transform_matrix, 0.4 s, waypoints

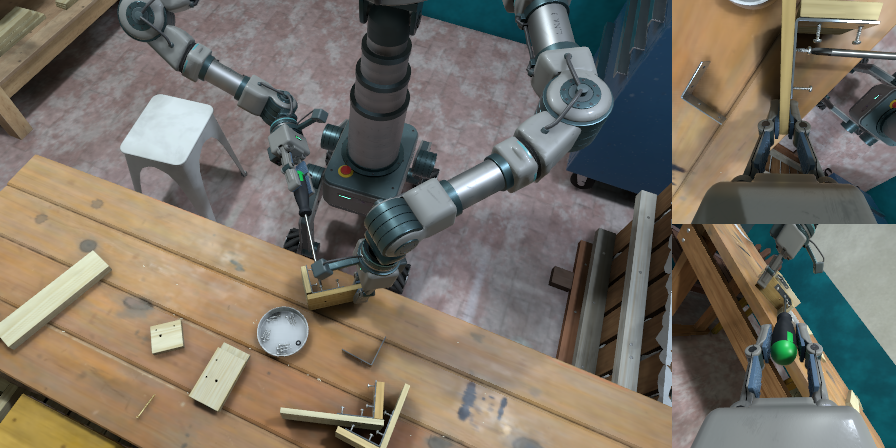R 462 -43 801, 83 56 2, 34 -51 79, 30. L 626 135 777, 9 -14 -99, -84 -54 0, 8. Base. Camera 962 191 1574, -49 -15 -86, -33 94 2
right matrix: -0.454 0.336 0.825 0.462 0.646 -0.514 0.565 -0.043 0.614 0.789 0.016 0.801; gripper: 0.030
left matrix: 0.529 -0.844 0.089 0.626 -0.832 -0.537 -0.139 0.135 0.165 0.000 -0.986 0.777; gripper: 0.008
base: 0.000 0.000 0.000

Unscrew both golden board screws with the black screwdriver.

right matrix: -0.009 0.558 0.830 0.464 -0.009 -0.830 0.558 -0.045 1.000 -0.002 0.012 0.801; gripper: 0.000
left matrix: 0.520 -0.849 0.089 0.625 -0.837 -0.528 -0.145 0.133 0.171 0.001 -0.985 0.777; gripper: 0.000
